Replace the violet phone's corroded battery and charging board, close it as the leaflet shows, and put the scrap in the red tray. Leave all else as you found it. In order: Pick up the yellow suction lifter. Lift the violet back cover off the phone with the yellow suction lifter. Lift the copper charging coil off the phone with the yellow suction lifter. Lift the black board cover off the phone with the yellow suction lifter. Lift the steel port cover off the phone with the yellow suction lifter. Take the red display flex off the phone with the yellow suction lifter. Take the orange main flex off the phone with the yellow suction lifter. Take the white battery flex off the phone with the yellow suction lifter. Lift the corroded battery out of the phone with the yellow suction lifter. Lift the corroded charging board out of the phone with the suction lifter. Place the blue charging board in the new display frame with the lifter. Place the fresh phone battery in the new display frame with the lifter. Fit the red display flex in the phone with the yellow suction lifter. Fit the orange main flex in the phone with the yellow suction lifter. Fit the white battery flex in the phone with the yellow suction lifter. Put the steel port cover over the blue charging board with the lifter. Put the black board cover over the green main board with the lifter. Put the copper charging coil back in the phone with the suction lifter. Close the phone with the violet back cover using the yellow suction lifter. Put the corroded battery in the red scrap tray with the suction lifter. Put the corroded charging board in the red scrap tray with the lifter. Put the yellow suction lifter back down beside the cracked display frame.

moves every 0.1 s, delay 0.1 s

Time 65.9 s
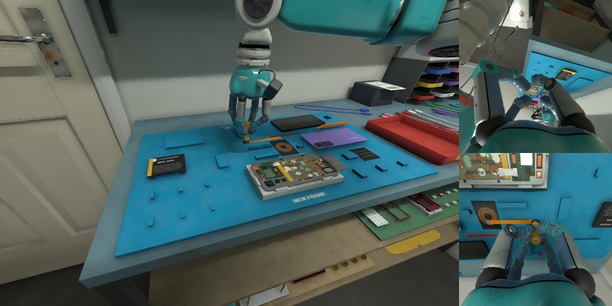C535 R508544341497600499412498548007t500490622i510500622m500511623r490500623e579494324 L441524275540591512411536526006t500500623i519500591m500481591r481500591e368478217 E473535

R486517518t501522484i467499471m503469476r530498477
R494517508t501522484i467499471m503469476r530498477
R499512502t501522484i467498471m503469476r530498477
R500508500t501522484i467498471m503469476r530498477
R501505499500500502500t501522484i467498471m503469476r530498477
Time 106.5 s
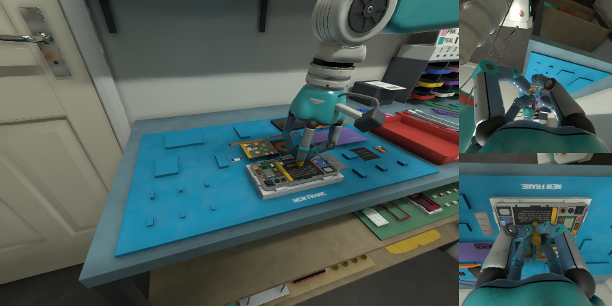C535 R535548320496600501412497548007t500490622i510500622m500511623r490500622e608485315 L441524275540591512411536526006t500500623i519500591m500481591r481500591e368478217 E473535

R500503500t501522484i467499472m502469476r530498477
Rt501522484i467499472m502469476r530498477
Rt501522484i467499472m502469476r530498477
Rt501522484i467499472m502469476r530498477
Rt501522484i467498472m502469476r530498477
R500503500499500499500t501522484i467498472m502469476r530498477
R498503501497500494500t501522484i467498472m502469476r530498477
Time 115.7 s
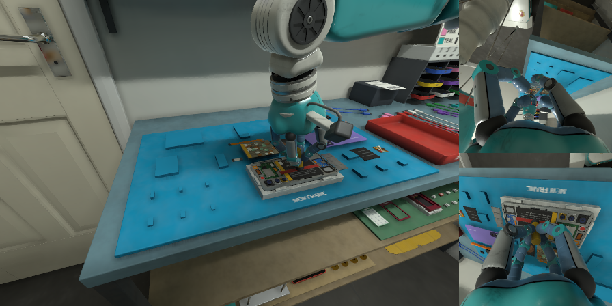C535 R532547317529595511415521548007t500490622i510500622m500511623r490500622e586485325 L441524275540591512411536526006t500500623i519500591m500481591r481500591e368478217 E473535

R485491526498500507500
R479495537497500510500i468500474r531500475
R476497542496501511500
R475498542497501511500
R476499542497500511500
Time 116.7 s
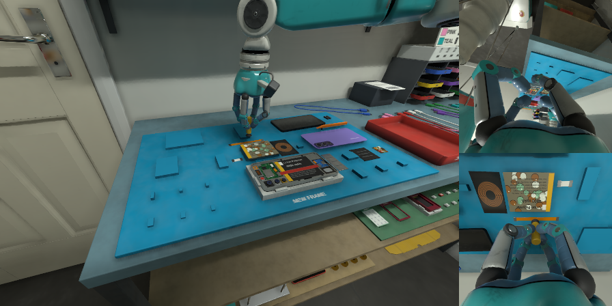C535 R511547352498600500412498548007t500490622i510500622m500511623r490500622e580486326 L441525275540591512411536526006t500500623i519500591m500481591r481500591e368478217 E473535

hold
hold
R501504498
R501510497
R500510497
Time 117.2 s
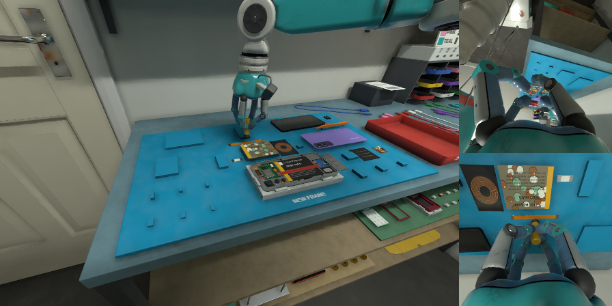C535 R511549353496600501412496548007t500490622i510500622m500511623r490500622e580487326 L441525275540591512411536526006t500500623i519500591m500481591r481500591e368478217 E473535

R500506498
R500504499
R500503499
Rt500522485i468500473m501469475r531500476
hold
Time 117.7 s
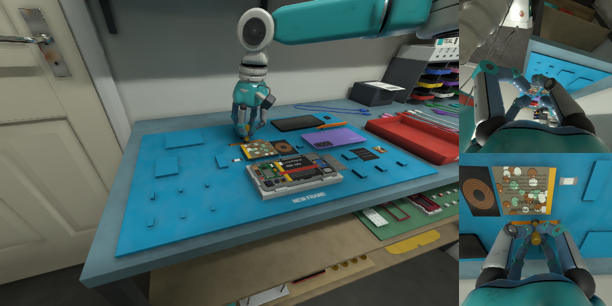C535 R511553353496600501412496548007t500490622i510500622m500511623r490500622e579489326 L441525275540591512411536526006t500500623i519500591m500481591r481500591e368478217 E473535

R501500499
R501497499
R501495499
R500492500
R500489500
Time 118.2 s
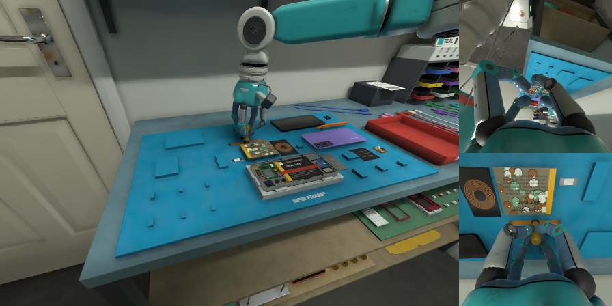C535 R511552352496600501412496548007t500490622i510500622m500511623r490500622e580488326 L441525275540591512411536526006t500500623i519500591m500481591r481500591e368478217 E473535

R500487499499500500500
R500491499
hold
hold
R502490498
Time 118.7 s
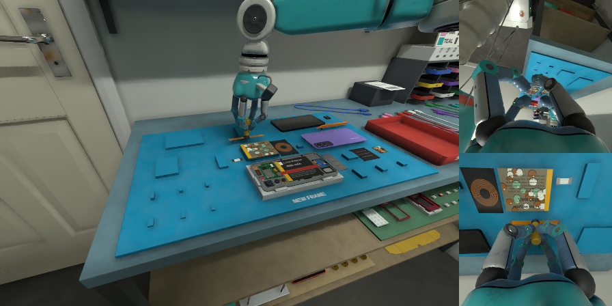C535 R511548352496600500412497548007t500490622i510500622m500511623r490500622e580487326 L441525275540591512411536526006t500500623i519500591m500481591r481500591e368478217 E473535

R504484495
R506486492
R509492487
R517496478
R525498467500500499500
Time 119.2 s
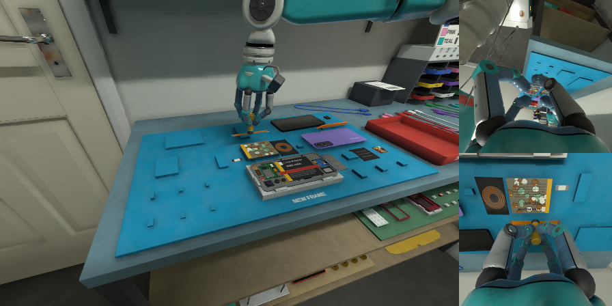C535 R514544349496600500412497548007t500490622i510500622m500511623r490500622e584484326 L441525275540591512411536526006t500500623i519500591m500481591r481500591e368478217 E473535

R530498461m501469475
R531499459i467500472m501469475
R529499461500501500500m501469475r530500476
R526499464m501469475
R518499474m501469475
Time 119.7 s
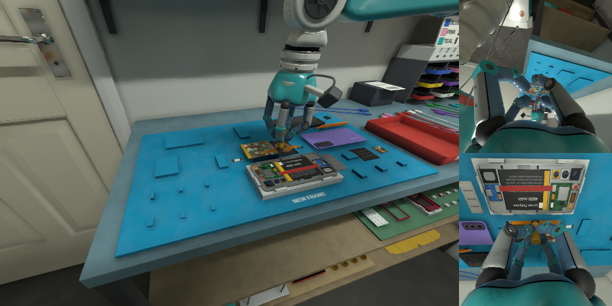C535 R529544329497600501413497549007t500490622i510500622m500511623r490500622e601482319 L441525275540591512411536526006t500500623i519500591m500481591r481500591e368478217 E473535

R511498485m501469475
R505498494m501469475
Rm501469475
Rm501469475
Rm501469475
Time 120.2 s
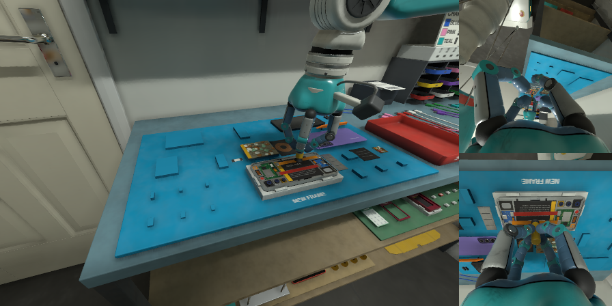C535 R534544321497600501413497549007t500490622i510500622m500511623r490500622e607480316 L441525275540591512411536526006t500500623i519500591m500481591r481500591e368478217 E473535

R500499499m502469475
R499503499m502469475
R499507499500500499500m502469475
R500507500m502469475
R500505500m502469476
R500503499m502469475
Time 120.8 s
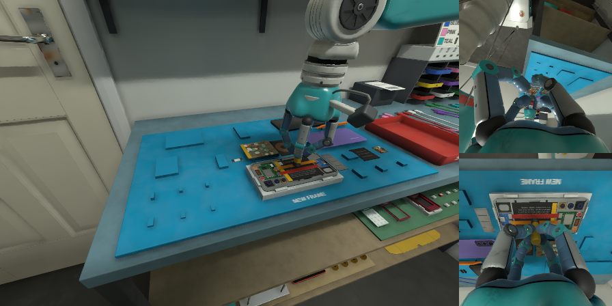C535 R534547321498600500413498549007t500490622i510500622m500511623r490500622e606482317 L441525275540591512411536526006t500500623i519500591m500481591r481500591e368478217 E473535

R500503499m502469476r530500477
Rm502469476
Rm502469476
Rm502469476
Rm502469476
R501502499500500499500m502469476
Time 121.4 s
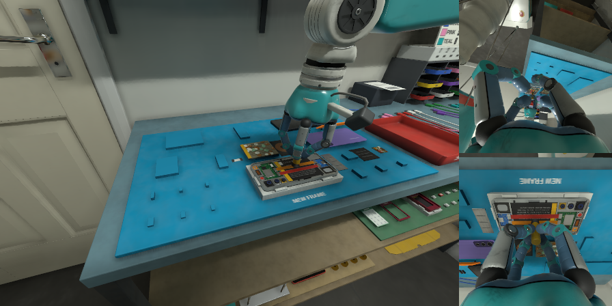C535 R534548322498600501413498549007t500490622i510500622m500511623r490500622e606483317 L441525275540591512411536526006t500500623i519500591m500481591r481500591e368478217 E473535

R499503498501500494500m502469476
R496503498503500488500m502469476
R495504498504499486500m502469476
R494504497504499485500t501522484m502469476
R494505497504500485500t501522484m502469476
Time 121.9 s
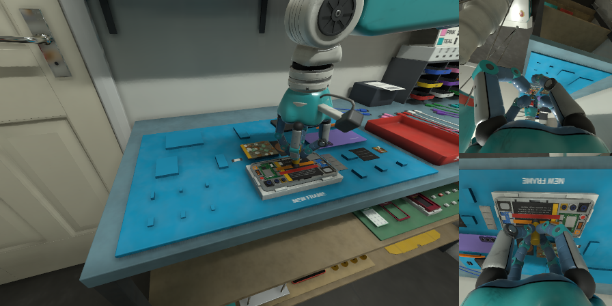C535 R533548321512599505413508549007t500490622i510500622m500510622r490500622e597485321 L441525275540591512411536526006t500500623i519500591m500481591r481500591e368478217 E473535

R494505497504500486500t501522484m502469476
R498502498503500491500i469500476m500468475r532500475e480499507
R500499499
R501500499e498493502
R501501499e499492502
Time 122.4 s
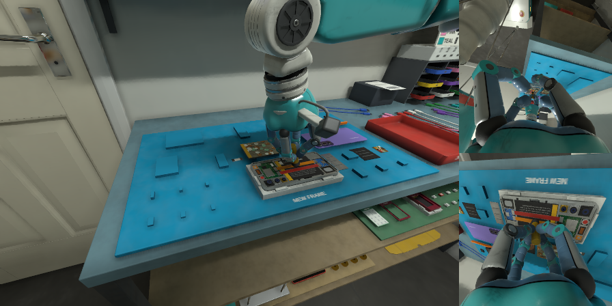C535 R531547321531595511416522550007t500490622i510500622m500511623r490500622e585486325 L441524275540591512411536526006t500500623i519500591m500481591r481500591e368478217 E473535

R501499500e500495501
R500495500
R494491503499500503500
R484487507498500506500
R471490514497500510500
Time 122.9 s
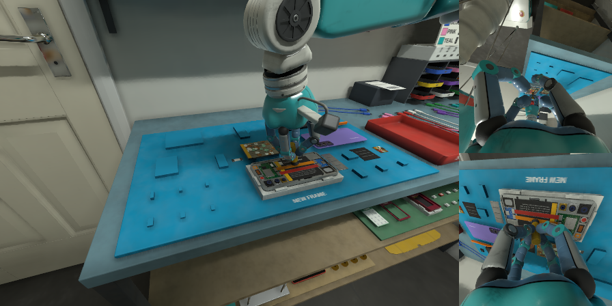C535 R529546321529595510416521549007t500490622i510500622m500511623r490500623e584483326 L441524275540591512411536526006t500500623i519500591m500481591r481500591e368478217 E473535

R460495518496500513500
R456498520495500515500
R458500519496499515500
R468505515497499513500e490516498
R478510510498500510500e495516497
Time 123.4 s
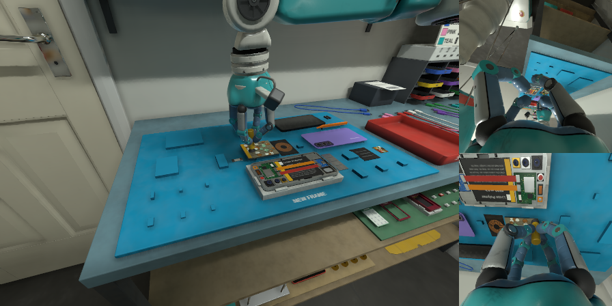C535 R508544331506600503412504548007t500490622i510500622m500511623r490500623e577485327 L441524275540591512411536526006t500500623i519500591m500481591r481500591e368478217 E473535

R490507505499500505500t500522485i468500474m500468474r531500475
hold
R500498499500500501500
hold
R501500499
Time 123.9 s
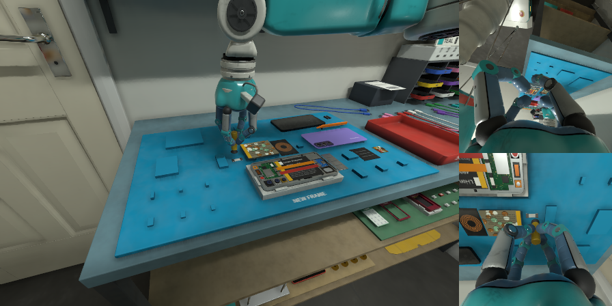C535 R502547334497600500412497548007t500490622i510500622m500511623r490500622e575489326 L441524275540591512411536526006t500500623i519500591m500481591r481500591e368478217 E473535

R502504497
R503509495500499499500
R503509496
R501507498
R500505499
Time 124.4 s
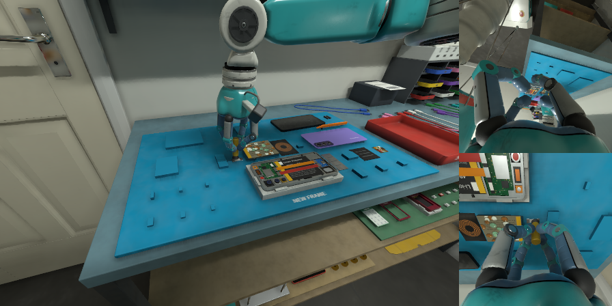C535 R503551333497600500412498547007t500490622i510500622m500511623r490500622e576491326 L441524275540591512411536526006t500500623i519500591m500481591r481500591e368478217 E473535

R500503499
R501502499
hold
R501499499500500500500
R501497499
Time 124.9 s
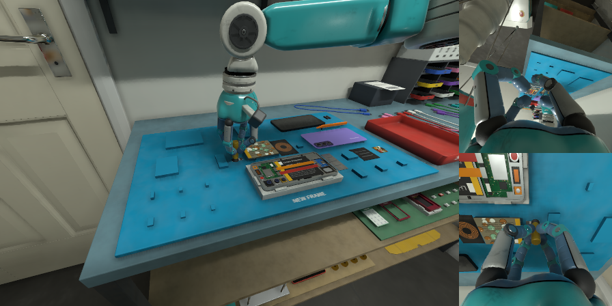C535 R503553333497600500412497547007t500490622i510500622m500511623r490500622e576492326 L441524275540591512411536526006t500500623i519500591m500481591r481500591e368478217 E473535

R501495500
R500492500
R500488499
R500487499
hold
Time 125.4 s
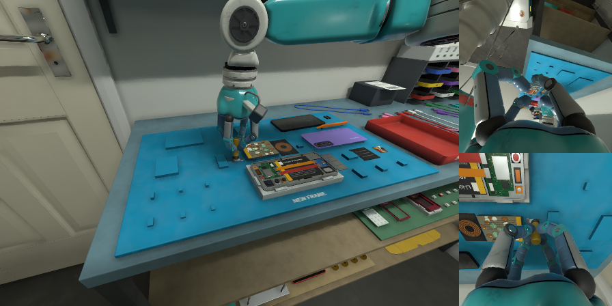C535 R503550332497600500412497547007t500490622i510500622m500511623r490500622e576491326 L441524275540591512411536526006t500500623i519500591m500481591r481500591e368478217 E473535

R501496500
hold
hold
R500504499
R500510499501501500500
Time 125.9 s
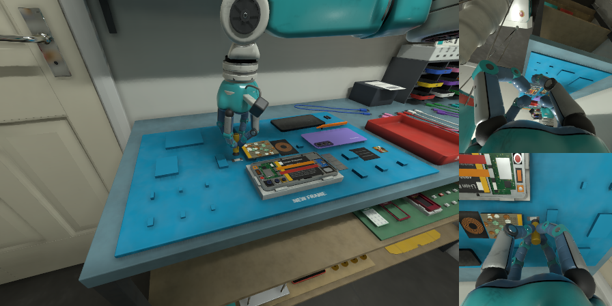C535 R503548333497600500412497547007t500490622i510500622m500511623r490500622e576490326 L441524275540591512411536526006t500500623i519500591m500481591r481500591e368478217 E473535

R501510499
R500506499
R500504499
R500503499
hold
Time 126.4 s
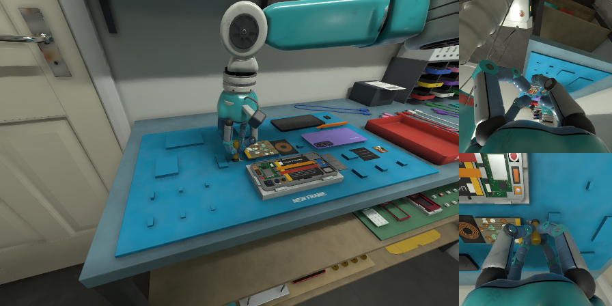C535 R503553333497600501412497548007t500490622i510500622m500511623r490500622e576492325 L441524275540591512411536526006t500500623i519500591m500481591r481500591e368478217 E473535

hold
R501500499
R501498499
R501495499
R500492499
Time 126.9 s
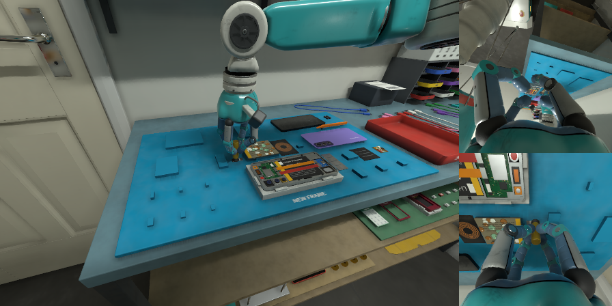C535 R503552333497600501412497548007t500490622i510500622m500511623r490500622e576492325 L441524275540591512411536526006t500500623i519500591m500481591r481500591e368478217 E473535

R500489499i467500473m501468474r530500476
R500487500
R501491500
Rm501468474
Rm501468474
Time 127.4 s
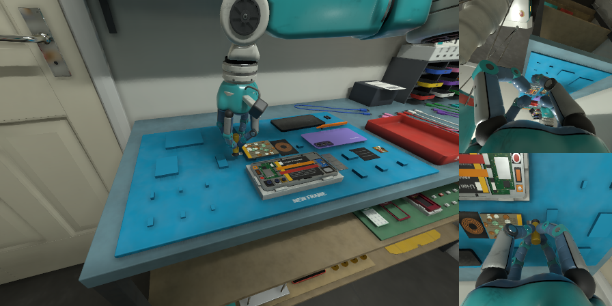C535 R503548333497600501412497548007t500490622i510500622m500511623r490500622e576490326 L441524275540591512411536526006t500500623i519500591m500481591r481500591e368478217 E473535

R500498499m501468474
R500496499m501468474
R501490499m501468474
R504485498m501468474
R506487496m501468474
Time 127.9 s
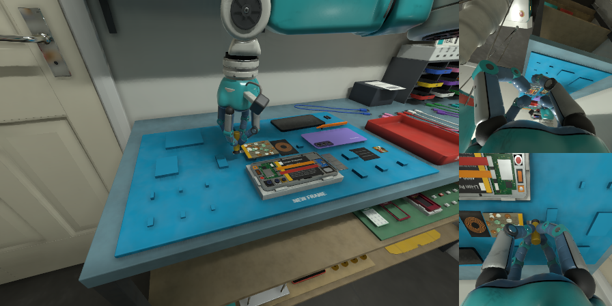C535 R504546332497600501412497548007t500490622i510500622m500511623r490500622e577489326 L441524275540591512411536526006t500500623i519500591m500481591r481500591e368478217 E473535

R509493495m501468474
R517496491m501468474
R526497486499500499500m501468474
R533498482m502468474
R534499482i467500472m502468474
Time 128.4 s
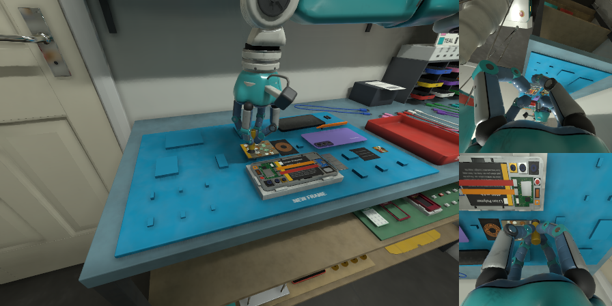C535 R513543327498600501412498548007t500490622i510500622m500511623r490500622e584487325 L441524275540591512411536526006t500500623i519500591m500481591r481500591e368478217 E473535

R526499486m502468474
R517499490m502468474
R508499495m502468474
Rm502468474r530500477
R501498500m502468474
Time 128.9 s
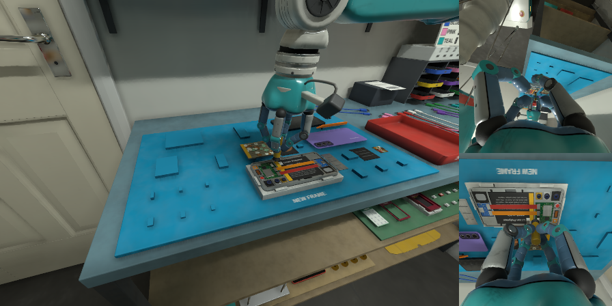C535 R523544322498600501412498548007t500490622i510500622m500511623r490500622e596485321 L441524275540591512411536526006t500500623i519500591m500481591r481500591e368478217 E473535

Rm502468474
R500499499t501522485m502468474
R500503499t501522485m502468474
R500507500t501522485m502468474
R500507500t501522485m502468474
R500505500t501522485m502468474
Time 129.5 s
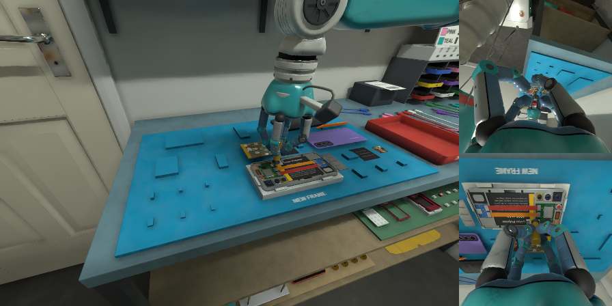C535 R523546322498600500412498548007t500490622i510500622m500511623r490500622e596486321 L441524275540591512411536526006t500500623i519500591m500481591r481500591e368478217 E473535

R500503499t501522485m502468474
R500502499t501522485m502468474
R500502499t501522485m502468474
Rt501522485m502468474
Rt501522485m502468474
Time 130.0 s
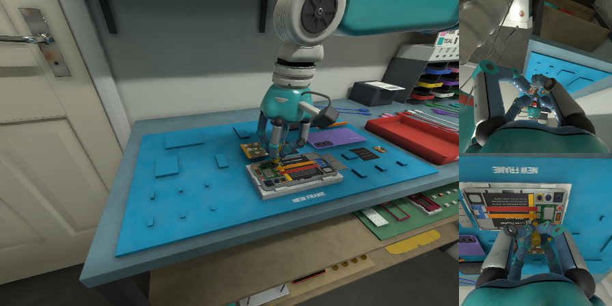C535 R523548322498600501412498548007t500490622i510500622m500511623r490500622e596487321 L441524275540591512411536526006t500500623i519500591m500481591r481500591e368478217 E473535

Rt501522485m502468474
Rt501522485m502468474
R501504499t501522485m502468474
R501506499499500501500t501522485m502468474
R503506500497500506500t501522485m502468474e513498495
R506506500496500512500i469500476m500468475r531500475
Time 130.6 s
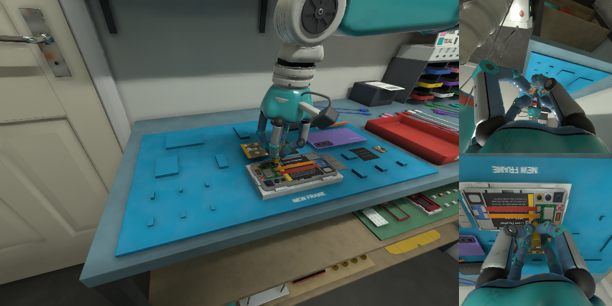C535 R523548322497600501412497548007t500490622i510500622m500511622r490500622e596487321 L441524275540591512411536526006t500500623i519500591m500481591r481500591e368478217 E473535

R507507500495500514500
R508507501495500514500
R508508501495501514500
R508508501495501514500
R506504500496500508500
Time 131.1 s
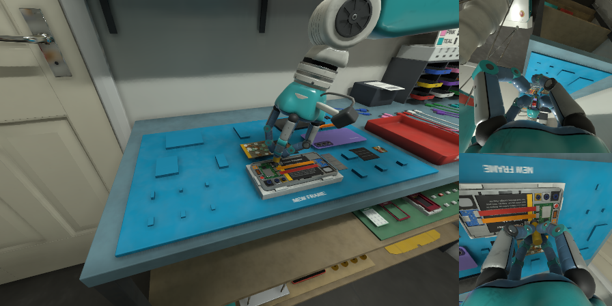C535 R525548323475597494414481548007t500490622i511500622m500511623r490500622e610484314 L441524275540591512411536526006t500500623i519500591m500481591r481500591e368478217 E473535

R503500499498500502500
hold
R501502499
R501500499
R502496499
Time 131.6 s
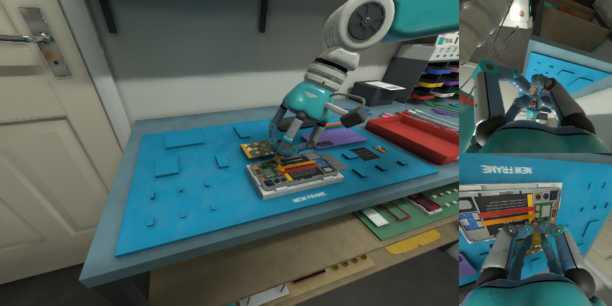C535 R526547323465593491417474549007t500490622i511500622m500511623r490500622e613483312 L441524275540591512411536526006t500500623i519500591m500481591r481500591e368478217 E473535

R507491501500500498500
R513487503501500497500t500520486i471500478m500471478r528500479
R525490505502500494500t500516490i476500484m500476484r523500484
R536495508503500490500
R540497510503500489500
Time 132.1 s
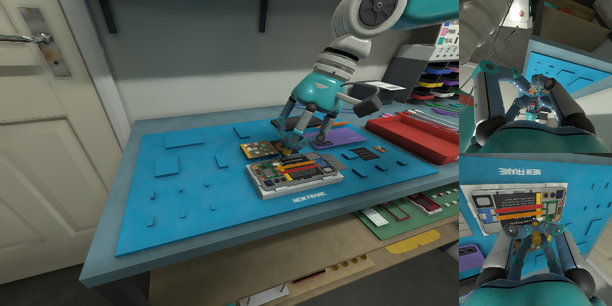C535 R532544325470595492416478549008t500490622i511500622m500511623r490500622e616478310 L441524275540591512411536526006t500500623i519500591m500481591r481500591e368478217 E473535

R541498510503500489500
R540499509503500489500
R538501508503500489500
R529506507502500491500
R518509504502500494500
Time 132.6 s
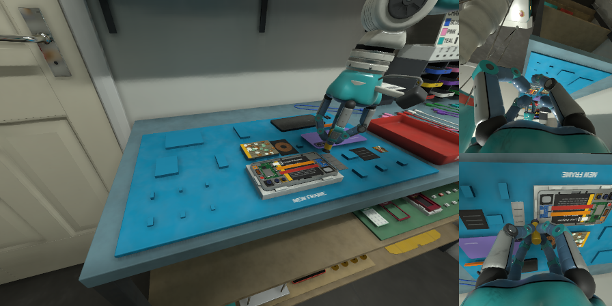C535 R555544330491600498413493548008t500490622i511500623m500511623r490500622e623469304 L441524275540591512411536526006t500500623i519500591m500481591r481500591e368478217 E473535

R508506502501500497500
hold
R500498499
hold
hold
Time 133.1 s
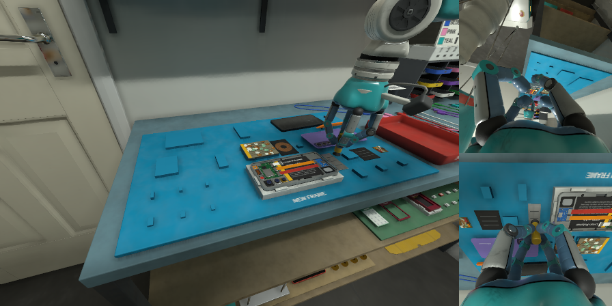C535 R560547331496600499412497548008t500490622i511500623m500511623r490500622e623469304 L441524275540591512411536526006t500500623i519500591m500481591r481500591e368478217 E473535

hold
R501505500499501500500
R501510500498501500500
R501510499498501500500
R501507499
R500505499
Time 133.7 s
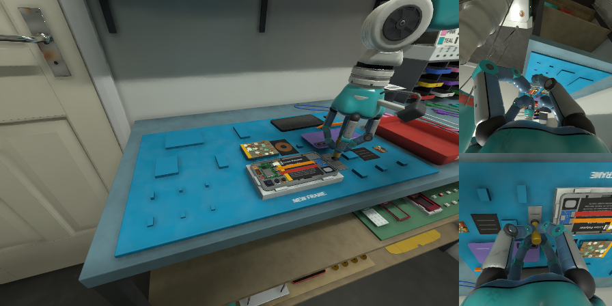C535 R560551331496600497413499549008t500490622i511500623m500511623r490500622e623472304 L441524275540591512411536526006t500500623i519500591m500481591r481500591e368478217 E473535

R500503500
R501503500t500519488i473499481m500474481r527499481
R501502499t500521486i471499478m500471478r529499478
R501500499t500523484i468499475m500468475r532499474
R501498499
